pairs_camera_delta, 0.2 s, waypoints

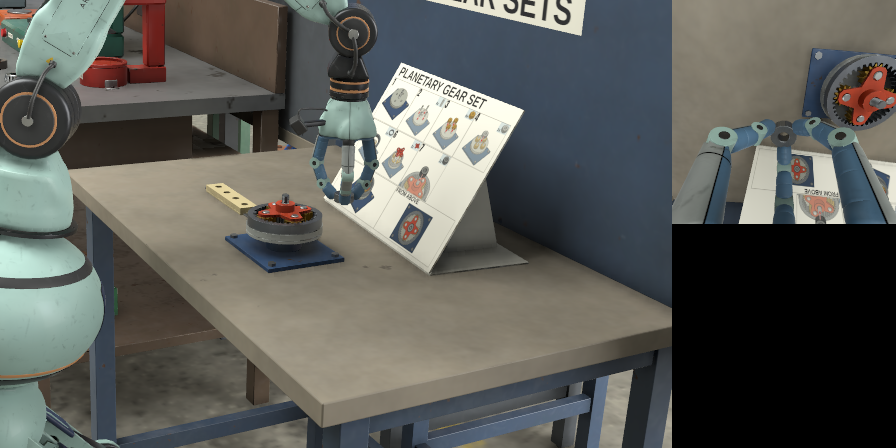R 12 -50 1678, -5 95 31, -6 -32 95, 24, tips 0 -20 147, 17 10 147, -18 11 147. Base. Camera 619, 5 -95 -32

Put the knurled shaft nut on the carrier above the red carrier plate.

position x=-18 y=-11 z=+15 rotation rx=+0.8 ry=-16.4 rz=-5.7 grip=-14 thumb thumb_x=+0 thumb_y=+12 thumb_z=-5 index index_x=-14 index_y=-8 index_z=-7 middle middle_x=+15 middle_y=-9 middle_z=-8 | base forward=+0 left=+0 turn_left=+0.0
